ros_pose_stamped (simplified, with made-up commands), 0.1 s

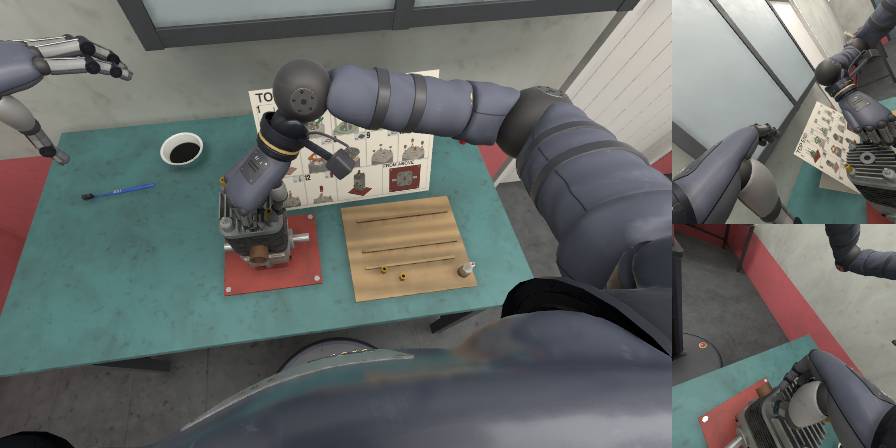R 379 26 262, 1 0 -100, -37 93 0, 3, tips 17 35 123, 15 63 125, 6 43 75, -9 40 66, -22 39 60. L 499 202 423, 21 -37 -91, -45 78 -42, 96, tips 15 23 117, 21 -116 117, 4 -117 119, -12 -118 115, -28 -114 94. Base. Head -16 63. Camera 110 -16 731, 43 -12 -89, -27 -96 0
right_pose: {position: {x: 0.3787, y: 0.0259, z: 0.2619}, orientation: {x: -0.190, y: 0.982, z: -0.001, w: 0.003}}
right_gripper: {position: 0.0027}
right_thumb: {thumb_x: 0.0175, thumb_y: 0.0355, thumb_z: 0.1230}
right_index: {index_x: 0.0152, index_y: 0.0631, index_z: 0.1249}
right_middle: {middle_x: 0.0061, middle_y: 0.0433, middle_z: 0.0748}
right_ring: {ring_x: -0.0095, ring_y: 0.0396, ring_z: 0.0658}
right_little: {little_x: -0.0216, little_y: 0.0389, little_z: 0.0596}
left_pose: {position: {x: 0.4994, y: 0.2022, z: 0.4232}, orientation: {x: -0.253, y: 0.943, z: -0.209, w: 0.055}}
left_gripper: {position: 0.0960}
left_thumb: {thumb_x: 0.0152, thumb_y: 0.0233, thumb_z: 0.1170}
left_index: {index_x: 0.0209, index_y: -0.1162, index_z: 0.1175}
left_middle: {middle_x: 0.0040, middle_y: -0.1173, middle_z: 0.1186}
left_ring: {ring_x: -0.0120, ring_y: -0.1177, ring_z: 0.1146}
left_little: {little_x: -0.0280, little_y: -0.1144, little_z: 0.0945}
base: {forward: 0.0000, left: 0.0000, turn_left: 0.000}
head: {pan: -0.277, tilt: 1.102}

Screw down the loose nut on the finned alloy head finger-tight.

right_pose: {position: {x: 0.3916, y: 0.0230, z: 0.2624}, orientation: {x: -0.190, y: 0.982, z: 0.000, w: 0.002}}
right_gripper: {position: 0.0081}
right_thumb: {thumb_x: 0.0155, thumb_y: 0.0310, thumb_z: 0.1242}
right_index: {index_x: 0.0148, index_y: 0.0636, index_z: 0.1249}
right_middle: {middle_x: 0.0063, middle_y: 0.0430, middle_z: 0.0742}
right_little: {little_x: -0.0211, little_y: 0.0396, little_z: 0.0588}
left_pose: {position: {x: 0.4997, y: 0.2015, z: 0.4231}, orientation: {x: -0.253, y: 0.943, z: -0.208, w: 0.055}}
left_thumb: {thumb_x: 0.0157, thumb_y: 0.0232, thumb_z: 0.1169}
left_middle: {middle_x: 0.0040, middle_y: -0.1172, middle_z: 0.1186}
left_little: {little_x: -0.0286, little_y: -0.1148, little_z: 0.0945}
base: {forward: 0.0002, left: 0.0000, turn_left: -0.001}
head: {pan: -0.278, tilt: 1.102}
